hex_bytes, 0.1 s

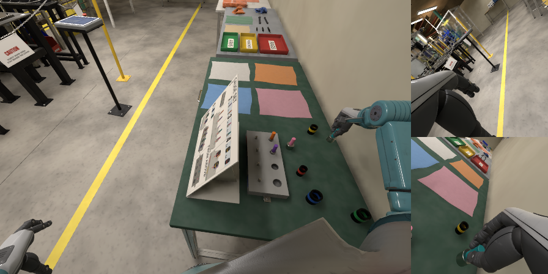R 488 480 449, 2 100 6, 33 -6 94, 6, tips 16 35 124, 22 54 125, 3 57 125. L -415 533 86, -9 98 18, 43 20 -88, 96, tips 15 12 123, 21 -106 124, 4 -106 125. Base. Head -20 49. Camera 1479, 0 75 66, 100 0 0

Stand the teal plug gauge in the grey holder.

800800800800800800FFF800800800800800800800800800800800800800800800000800800800800800800800800800800800800800800
